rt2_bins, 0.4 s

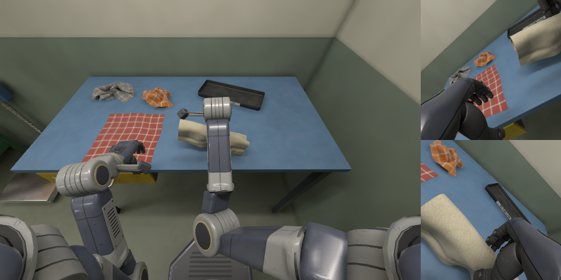R 544 -12 978, 2 -4 -100, 100 -2 3, 39, tips 19 4 124, 23 58 127, 4 56 129, -12 47 121, -28 48 109. L 393 250 977, 17 1 -99, -98 -8 -17, 60, tips 15 -9 124, 21 -84 125, 4 -84 125, -13 -85 121, -28 -87 109. Base. Head 0 52. Camera 108 1 1464, 61 0 -79, 0 -100 0

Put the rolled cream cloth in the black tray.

0 145 115 140 120 126 122 192 127 129 127 128 127 128 128 128 128 128 128 128 128 128 128 128 128 128 128 128 128 96 128 128 128 128 128 128 128 128 128 128 128 128 128 128 128 128 128 128 128 128
